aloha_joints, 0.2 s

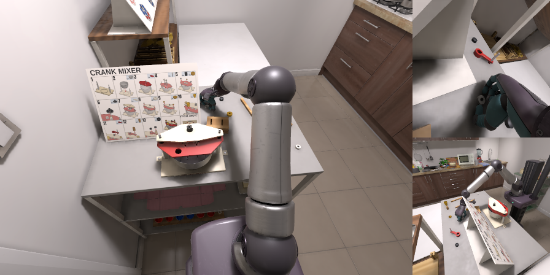R joints 8 52 11 70 28 32 -61, 717 60 -4, 0 0 -100, 80 60 0, 17, tips 17 24 106, 17 69 107, 6 43 74, -10 40 66, -21 39 60. Torso joints 614. Base. Camera 18 145 633, 62 -7 -78, -11 -99 0
[0.141, 0.908, 0.187, 1.220, 0.487, 0.563, -1.060, 0.18, 0.017, 0.024, 0.106, 0.017, 0.069, 0.107, 0.006, 0.043, 0.074, -0.010, 0.040, 0.066, -0.021, 0.039, 0.060, 0.614, 0.000, 0.000, 0.000]

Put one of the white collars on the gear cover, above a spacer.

[0.141, 0.908, 0.187, 1.220, 0.487, 0.563, -1.060, 0.10, 0.018, 0.029, 0.106, 0.017, 0.064, 0.107, 0.006, 0.043, 0.075, -0.010, 0.040, 0.066, -0.021, 0.039, 0.060, 0.614, 0.000, 0.000, 0.000]
